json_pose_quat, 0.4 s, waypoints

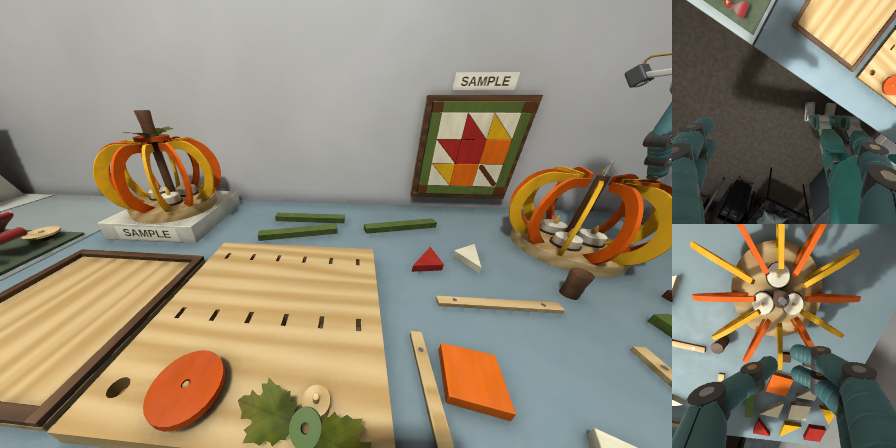R 276 -588 157, -7 -5 -100, -18 -98 7, 12, tips 0 -15 145, 12 14 146, -12 14 147. L 299 371 316, 0 0 -100, 0 -100 0, 126, tips 0 75 145, 12 -74 147, -12 -74 147. Base. Head -25 29. Camera 190 -39 235, 79 -37 -48, -43 -90 0
{"right": {"position": [0.276, -0.588, 0.157], "rotation": [0.030, 0.995, -0.091, -0.034], "gripper": 0.012, "thumb": [0.000, -0.015, 0.145], "index": [0.012, 0.014, 0.146], "middle": [-0.012, 0.014, 0.147]}, "left": {"position": [0.299, 0.371, 0.316], "rotation": [0.001, 1.000, 0.001, 0.002], "gripper": 0.126, "thumb": [0.000, 0.075, 0.145], "index": [0.012, -0.074, 0.147], "middle": [-0.012, -0.074, 0.147]}, "base": [0.000, 0.000, 0.000], "head": [-0.441, 0.499]}

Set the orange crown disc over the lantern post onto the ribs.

{"right": {"position": [0.277, -0.579, 0.164], "rotation": [0.031, 0.996, -0.083, -0.034], "gripper": 0.021, "thumb": [0.000, -0.022, 0.145], "index": [0.012, 0.022, 0.146], "middle": [-0.012, 0.022, 0.147]}}
